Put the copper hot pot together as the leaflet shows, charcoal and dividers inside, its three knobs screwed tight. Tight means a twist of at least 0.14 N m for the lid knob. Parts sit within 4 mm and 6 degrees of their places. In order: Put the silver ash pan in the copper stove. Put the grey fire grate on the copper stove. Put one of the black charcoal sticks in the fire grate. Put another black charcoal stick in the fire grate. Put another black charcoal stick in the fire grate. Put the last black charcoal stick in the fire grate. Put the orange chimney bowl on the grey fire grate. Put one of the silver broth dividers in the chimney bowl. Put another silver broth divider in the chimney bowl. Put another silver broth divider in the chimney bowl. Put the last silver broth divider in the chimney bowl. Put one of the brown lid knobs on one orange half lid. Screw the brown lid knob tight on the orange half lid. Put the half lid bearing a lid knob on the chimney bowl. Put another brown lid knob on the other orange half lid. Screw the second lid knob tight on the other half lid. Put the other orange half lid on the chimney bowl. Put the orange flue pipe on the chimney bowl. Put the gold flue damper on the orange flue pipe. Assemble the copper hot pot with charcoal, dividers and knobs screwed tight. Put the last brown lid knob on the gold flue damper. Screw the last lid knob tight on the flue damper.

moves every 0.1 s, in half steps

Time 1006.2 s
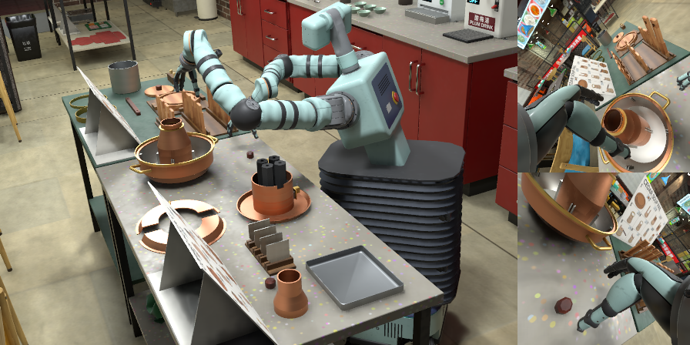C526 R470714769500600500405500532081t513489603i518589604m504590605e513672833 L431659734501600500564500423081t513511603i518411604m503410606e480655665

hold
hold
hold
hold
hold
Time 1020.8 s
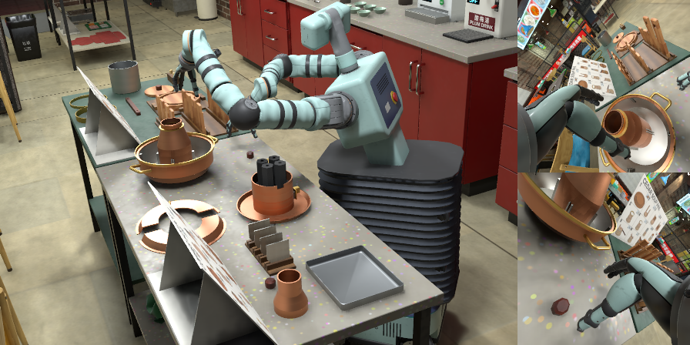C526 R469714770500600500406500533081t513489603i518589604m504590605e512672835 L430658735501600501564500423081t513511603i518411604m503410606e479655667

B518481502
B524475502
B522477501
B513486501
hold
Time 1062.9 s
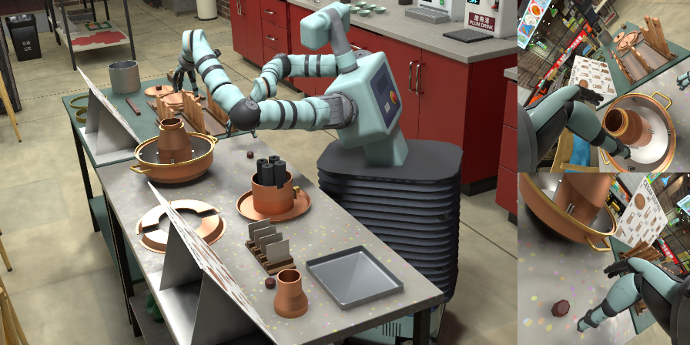C526 R469714770500600501405500532081t513489603i518589604m504590605e511672835 L430658734500600501565501424081t513511603i518411604m503410606e479655667

B523478499
B523477499
B516483499
hold
hold
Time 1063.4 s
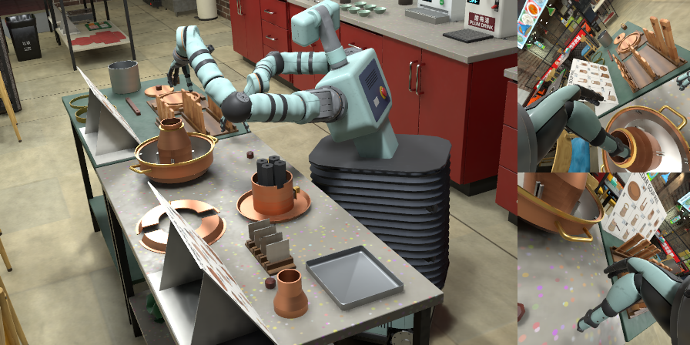C526 R464714783500600499405500532081t513489603i518589604m504590605e506672847 L425658748501600500564500423081t513511603i518411604m503410606e474655679

hold
hold
hold
hold
hold
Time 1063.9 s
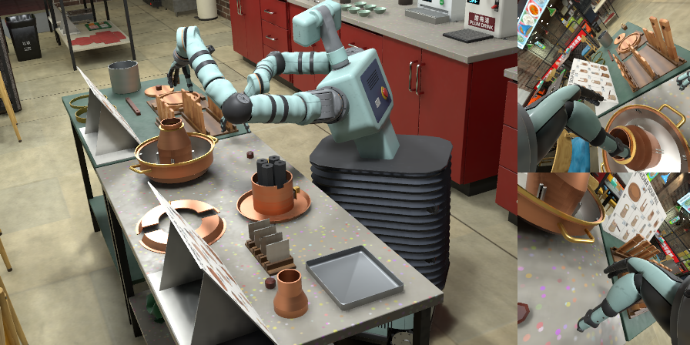C526 R464714783500600500405500532081t513489603i518589604m504590605e506672847 L425659747501600500564500423081t513511603i518411604m503410606e474655679

hold
hold
hold
hold
hold
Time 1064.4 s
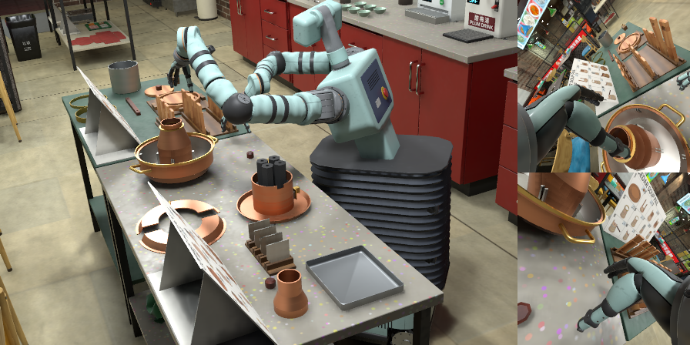C526 R464714782500600500405500532081t513489603i518589604m504590605e506672847 L425658747501600500564500423081t513511603i518411604m503410606e474655679

hold
hold
hold
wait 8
B499502500
B492509500
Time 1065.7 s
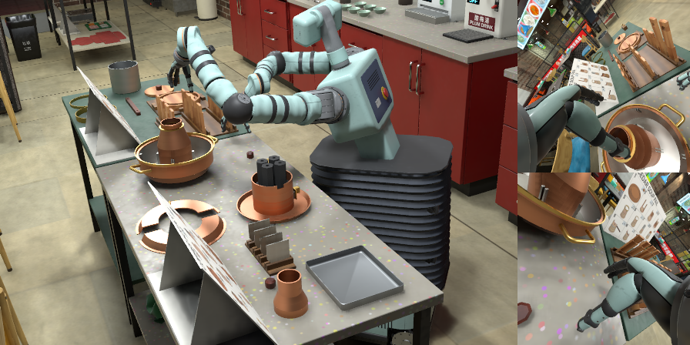C526 R464714782500600500405500532081t513489603i518589604m504590605e506672846 L425658747501600500564500423081t513511603i518411604m503410606e474655678

B482518500
B477524500
B479523501
B487514501
hold
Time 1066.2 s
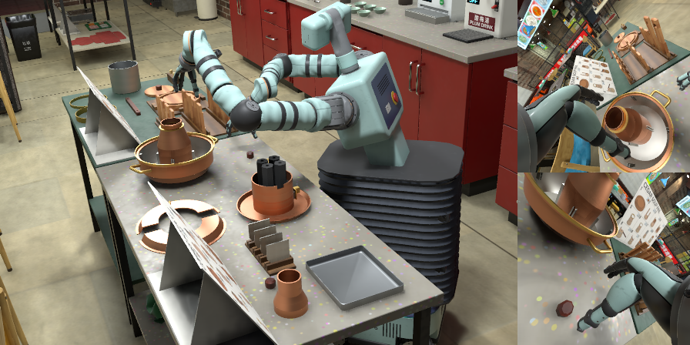C526 R470713766500600501405499532081t513489603i518589604m504590605e511672833 L431658730500600502565501424081t513511603i518411604m503410606e479655665

hold
hold
hold
hold
hold
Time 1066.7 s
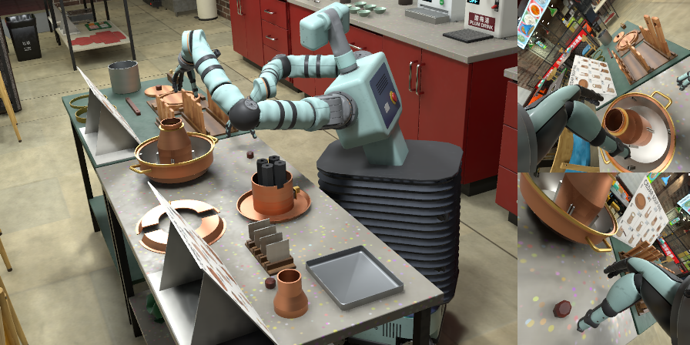C526 R469714768500600500405500532081t513489603i518589604m504590605e511672833 L430658733500600501565500424081t513511603i518411604m503410606e479655665

hold
hold
hold
hold
hold
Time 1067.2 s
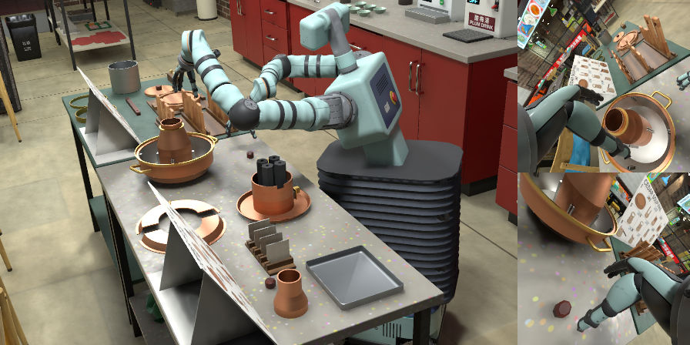C526 R469714769500600500405500532081t513489603i518589604m504590605e511672833 L430658733501600501564500424081t513511603i518411604m503410606e479655665

hold
hold
B505494500
B513484500
B520476499
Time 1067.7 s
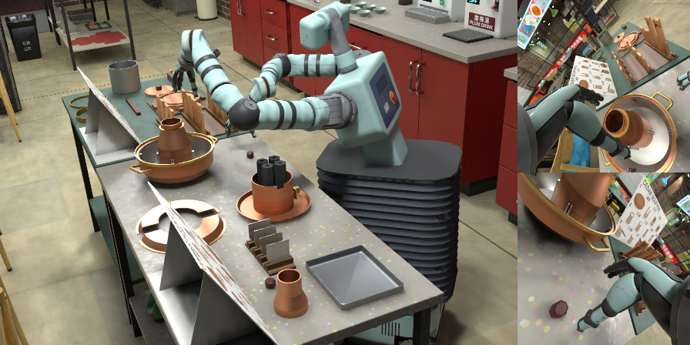C526 R468714771500600501405500532081t513489603i518589604m504590605e510672838 L429658735500600501565501424081t513511603i518411604m503410606e478655670

B522473499
B518478499
B509490500
hold
hold
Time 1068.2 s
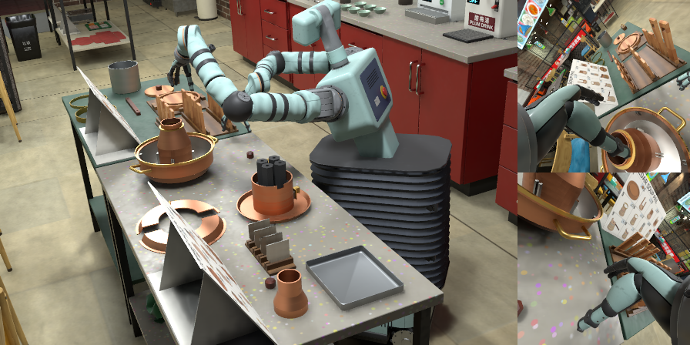C526 R464714785500600499405501532081t513489603i518589604m504590605e507672848 L425659750501600500564499423081t513511603i518411604m503410606e475655680

hold
hold
R499500510
hold
hold
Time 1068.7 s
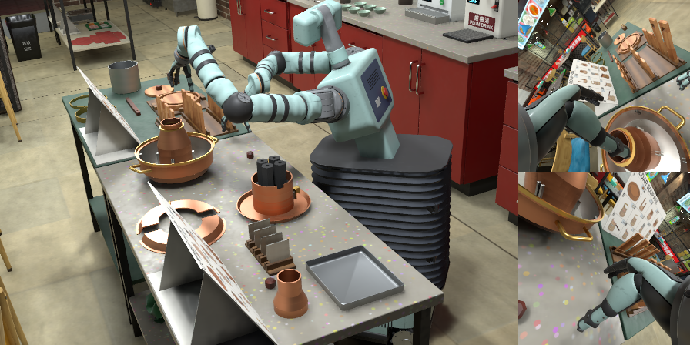C526 R464714784500600500405500532081t513489603i518589604m504590605e507672848 L425659749501600500564500423081t513511603i518411604m503410606e474655680

hold
hold
hold
hold
hold
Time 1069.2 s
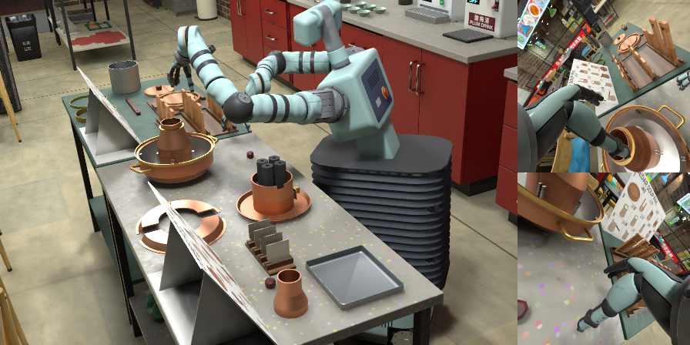C526 R464714783500600500405500532081t513489603i518589604m504590605e507672848 L425658748501600500564500423081t513511603i518411604m503410606e474655680

hold
hold
hold
hold
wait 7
B496505500
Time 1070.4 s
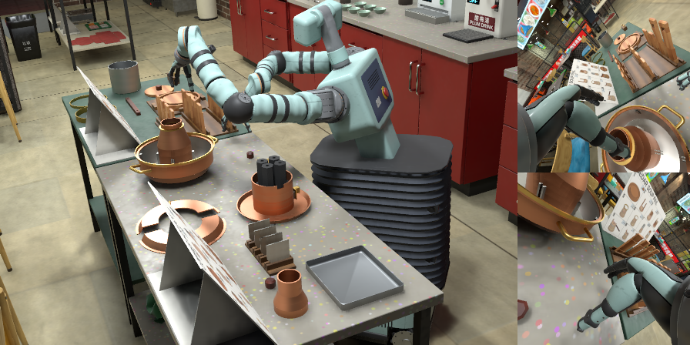C526 R464714783500600500405500532081t513489603i518589604m504590605e507672848 L425658748501600500564500423081t513511603i518411604m503410606e474655680

B487514500
B479523501
B477526501
B481521500
B491510500
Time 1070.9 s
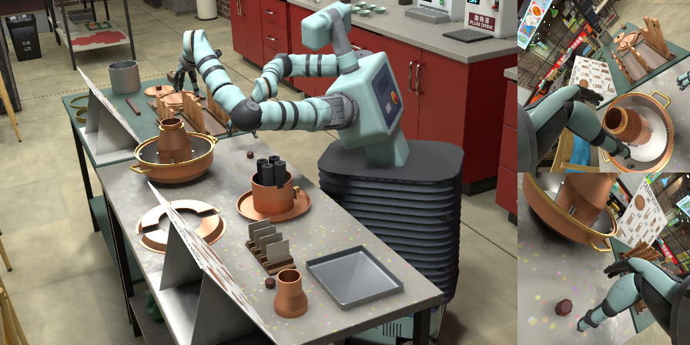C526 R470713767500600501405499532081t513489603i518589604m504590605e511672834 L431658731500600501565501424081t513511603i518411604m503410606e480655666

hold
hold
hold
hold
hold
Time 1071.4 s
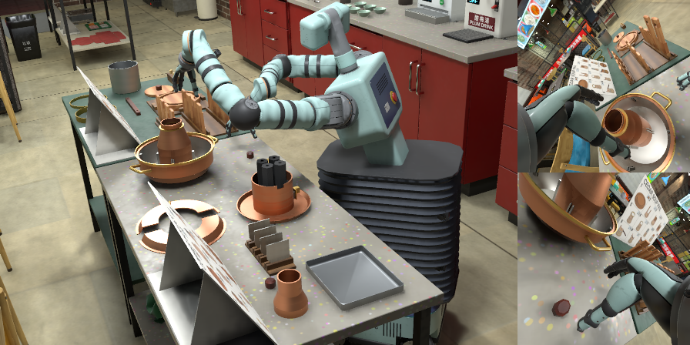C526 R469714769500600500405500532081t513489603i518589604m504590605e511672834 L430658733500600501565500424081t513511603i518411604m503410606e480655666

hold
hold
hold
hold
hold
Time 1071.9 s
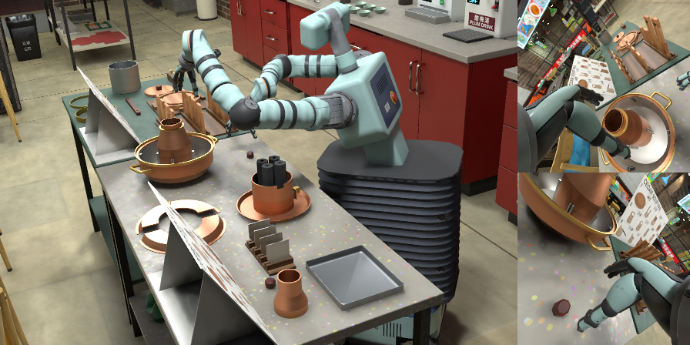C526 R469714769500600500405500532081t513489603i518589604m504590605e512672834 L430658734501600501564500424081t513511603i518411604m503410606e479655666

hold
hold
B501499500
B507492500
B517482499
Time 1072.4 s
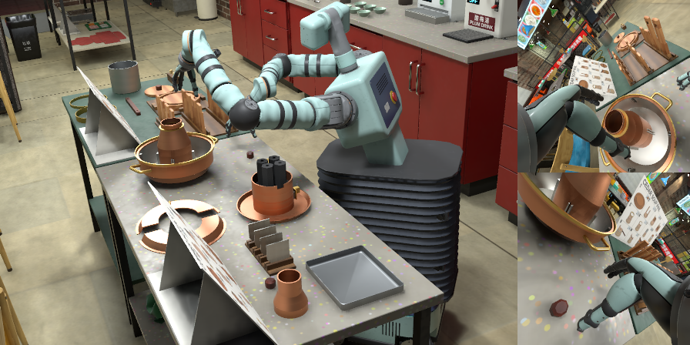C526 R468714771500600501405500532081t513489603i518589604m504590605e511672836 L430658735500600501565501424081t513511603i518411604m503410606e479655668

B524475499
B524475499
B517483500
hold
hold
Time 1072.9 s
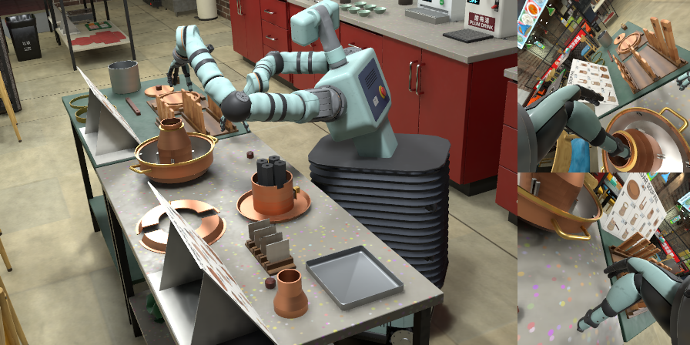C526 R463715786500600499405501532081t513489603i518589604m504590605e506672849 L424659751501600500564499423081t513511603i518411604m503410606e474655680

hold
hold
hold
hold
hold
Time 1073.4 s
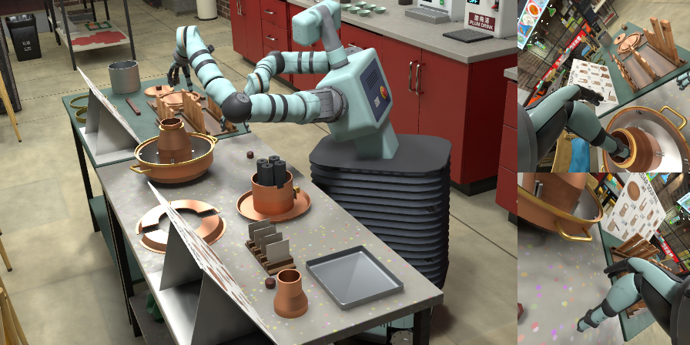C526 R463714784500600500405500533081t513489603i518589604m504590605e506672849 L424659749501600500564500423081t513511603i518411604m503410606e474655681

hold
hold
hold
hold
hold
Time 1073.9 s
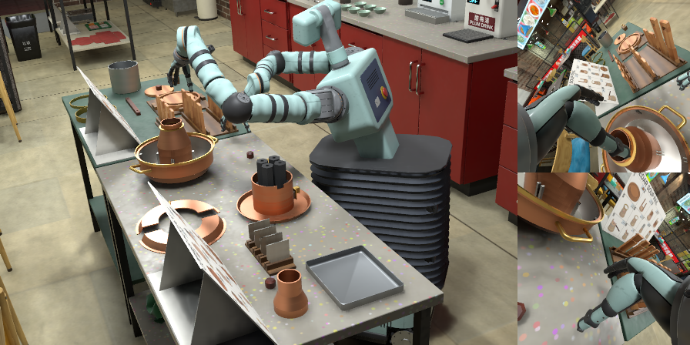C526 R463714784500600500405500532081t513489603i518589604m504590605e506672848 L425658748501600500564500423081t513511603i518411604m503410606e474655680

hold
hold
hold
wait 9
B496504500
B486513500
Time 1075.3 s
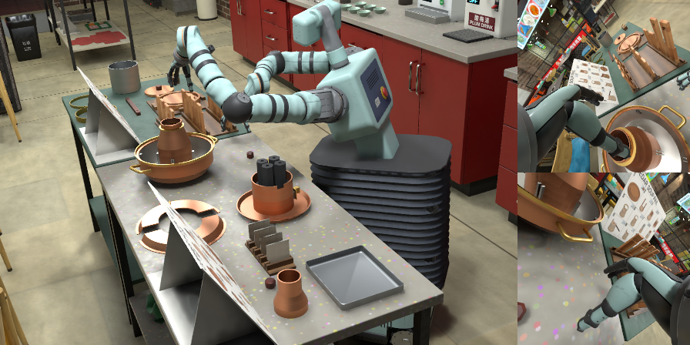C526 R464714783500600500405500532081t513489603i518589604m504590605e506672847 L425659748501600500564500423081t513511603i518411604m503410606e474655679

B477522500
B474525500
B478521500
B488511500
hold
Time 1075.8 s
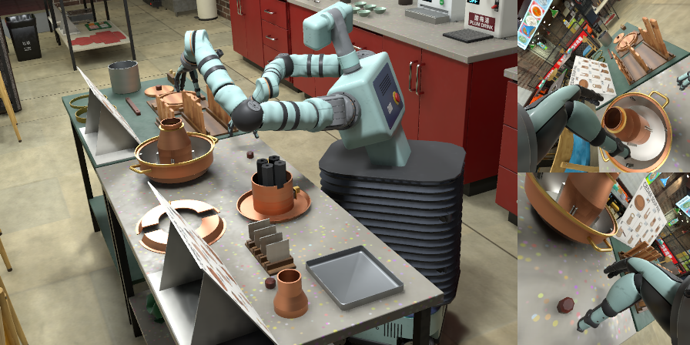C526 R471713767500600501405499532081t513489603i518589604m504590605e513672834 L432658732500600501564501424081t513511603i518411604m503410606e480655666

hold
hold
hold
hold
hold
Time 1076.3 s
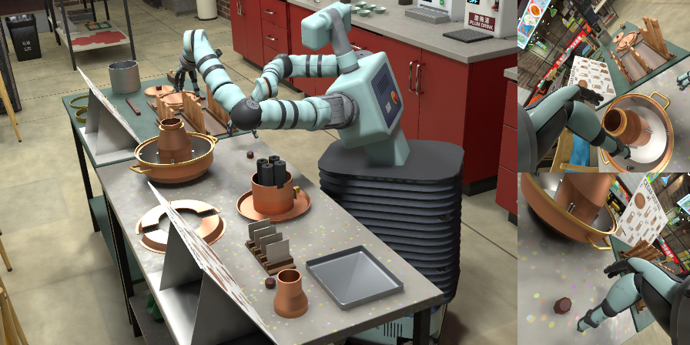C526 R470714769500600500405500532081t513489603i518589604m504590605e512672834 L431658733500600501564500423081t513511603i518411604m503410606e480655666

hold
hold
hold
hold
hold
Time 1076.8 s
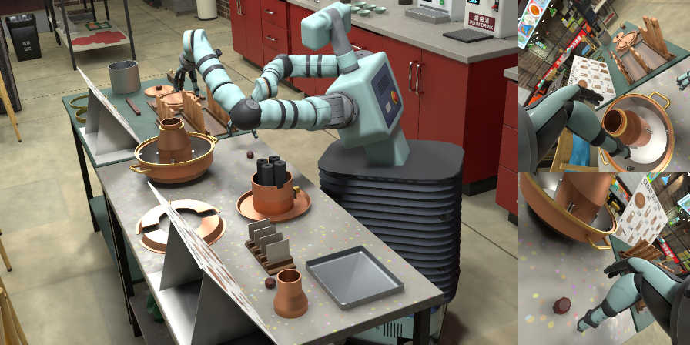C526 R470714769500600500405500532081t513489603i518589604m504590605e512672834 L431658734501600500564500423081t513511603i518411604m503410606e480655666

hold
B503498500
B511490501
B521480502
B525476502
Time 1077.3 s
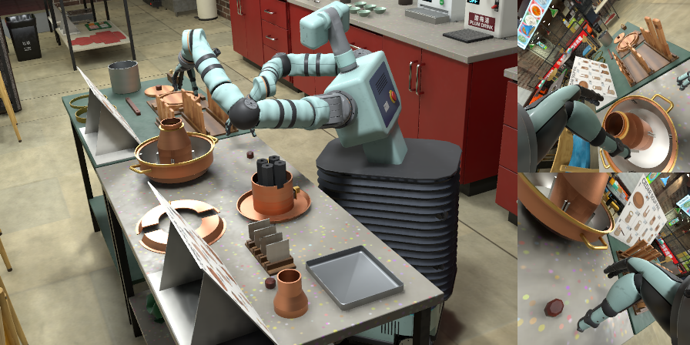C526 R468714774500600501405500532081t513489603i518589604m504590605e510672840 L429658738500600501565501424081t513511603i518411604m503410606e477655672

B522479501
B513488500
hold
hold
hold
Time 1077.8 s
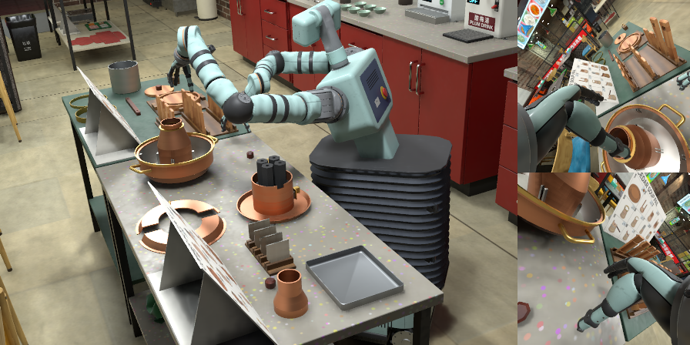C526 R464714782500600500405500532081t513489603i518589604m504590605e506672847 L426658746500600501565500424081t513511603i518411604m503410606e475655678

hold
hold
hold
hold
hold
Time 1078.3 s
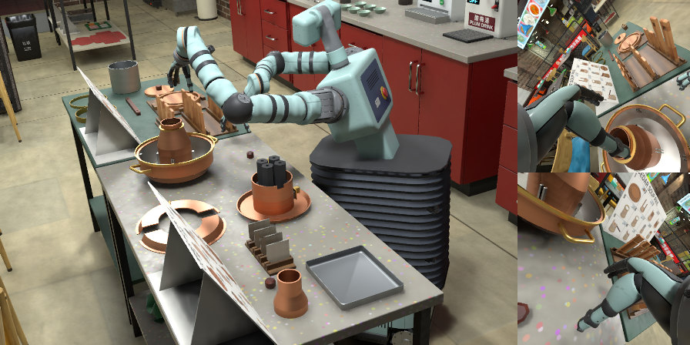C526 R464714782500600500405500532081t513489603i518589604m504590605e506672847 L425658747501600500565500424081t513511603i518411604m503410606e474655679

hold
hold
hold
hold
hold
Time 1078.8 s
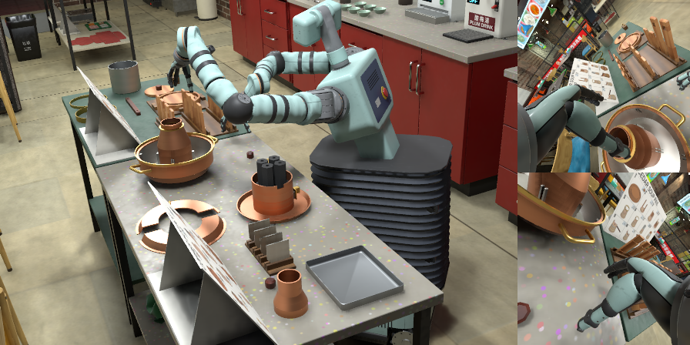C526 R464714782500600500405500532081t513489603i518589604m504590605e506672847 L425658747501600500565500424081t513511603i518411604m503410606e474655679

hold
hold
hold
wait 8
B494506499
B484516499
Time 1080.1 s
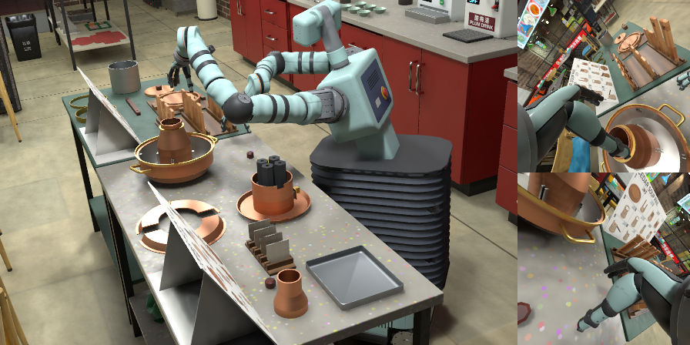C526 R464714782500600499405501532081t513489603i518589604m504590605e507672846 L425659747501600500565500424081t513511603i518411604m503410606e475655678

B477523498
B478523498
B486515499
hold
hold
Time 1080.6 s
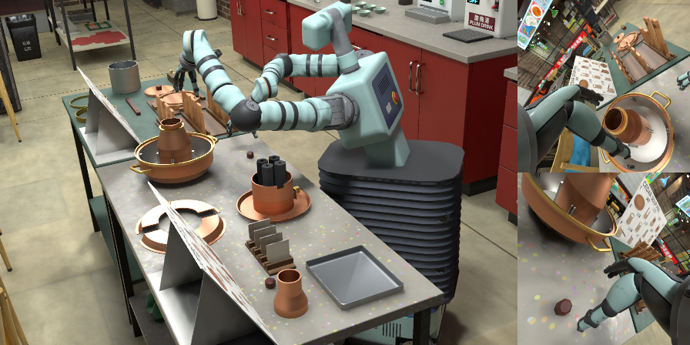C526 R469714769500600501405500532081t513489603i518589604m504590605e512672835 L431658733500600501564501423081t513511603i518411604m503410606e479655667

hold
hold
hold
hold
hold
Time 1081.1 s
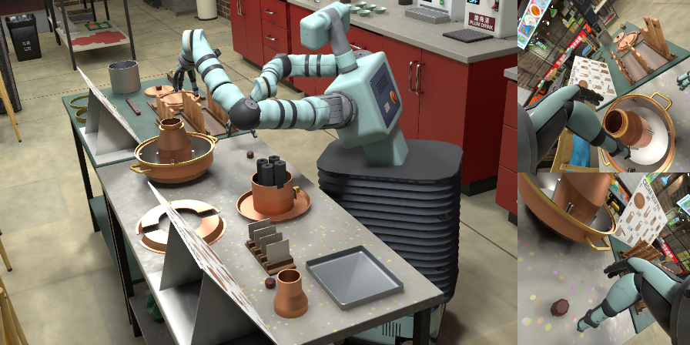C526 R469714770500600500405500532081t513489603i518589604m504590605e511672835 L430658734500600501564500423081t513511603i518411604m503410606e479655667

hold
hold
hold
hold
hold
